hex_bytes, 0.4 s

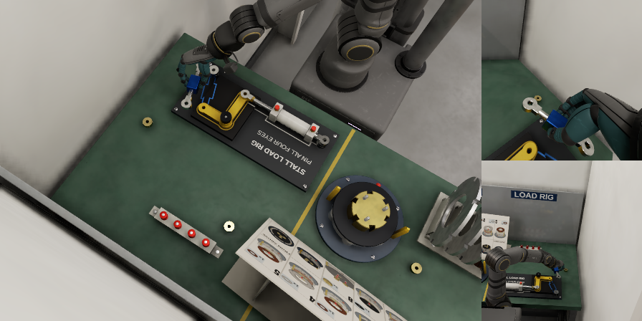R -77 946 535, -9 94 -33, -97 -1 25, 21, tips 13 21 105, 18 54 105, 3 54 106. Base. Camera 1066, 4 94 33, 100 -4 0

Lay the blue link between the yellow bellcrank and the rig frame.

63176F9A481C7ED7A8EE6800800800800800800800800800800800800
